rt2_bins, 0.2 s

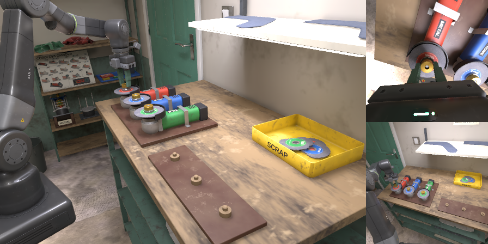R 593 156 126, -1 1 -100, 12 -99 -1, 31. Base. Camera -54 -884 474, 62 67 -42, 71 -70 -7

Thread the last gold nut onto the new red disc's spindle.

0 128 128 126 127 127 128 254 128 128 128
